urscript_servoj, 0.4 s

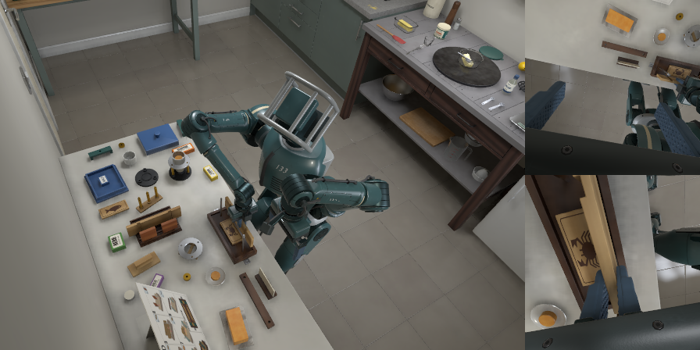R joints 114 -2 -116 121 -80 55 23, 254 33 101, 0 0 -100, -100 -1 0, 12. L joints 1 145 21 75 145 -115 8, 326 373 550, 0 0 -100, 0 -100 0, 110. Torso joints 401. Base. Camera 715 775 1449, -38 -53 -76, -86 49 9
servoj([1.9983, -0.0264, -2.0310, 2.1099, -1.3938, 0.9650, 0.4014]) # right
rq_move(228) # right
servoj([0.0224, 2.5364, 0.3580, 1.3089, 2.5226, -2.0102, 0.1463]) # left
rq_move(0) # left
set_torso([0.401])
set_base([0.000, 0.000, 0.0000])

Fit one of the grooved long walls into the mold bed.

servoj([1.9495, -0.0619, -2.0896, 2.0911, -1.4673, 0.9257, 0.4382]) # right
rq_move(255) # right
